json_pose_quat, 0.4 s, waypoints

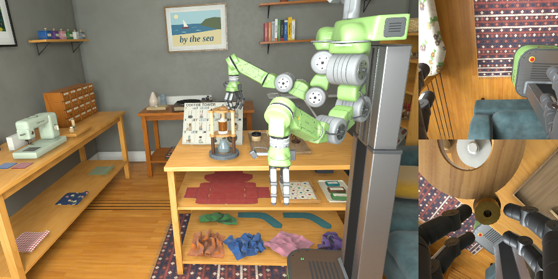R 517 -358 312, 0 0 -100, -68 -73 0, 35, tips 18 -25 146, 18 25 147, -18 25 147, -18 -25 147. L 326 475 218, 1 0 -100, 0 -100 0, 126, tips 18 74 147, 18 -74 147, -18 -74 147, -18 74 147. Base. Camera 394 1386 685, 15 -94 -31, -99 -14 -5
{"right": {"position": [0.517, -0.358, 0.312], "rotation": [0.002, -0.931, 0.366, -0.001], "gripper": 0.035, "thumb": [0.018, -0.025, 0.146], "index": [0.018, 0.025, 0.147], "middle": [-0.018, 0.025, 0.147], "ring": [-0.018, -0.025, 0.147]}, "left": {"position": [0.326, 0.475, 0.218], "rotation": [0.002, -1.000, 0.000, -0.003], "gripper": 0.126, "thumb": [0.018, 0.074, 0.147], "index": [0.018, -0.074, 0.147], "middle": [-0.018, -0.074, 0.147], "ring": [-0.018, 0.074, 0.147]}, "base": [0.000, 0.000, 0.000]}

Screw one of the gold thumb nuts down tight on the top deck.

{"right": {"position": [0.515, -0.359, 0.312], "rotation": [0.002, -0.953, 0.304, -0.001], "index": [0.018, 0.025, 0.146], "middle": [-0.018, 0.023, 0.146]}, "left": {"position": [0.325, 0.475, 0.218], "rotation": [0.001, -1.000, 0.000, -0.001]}}
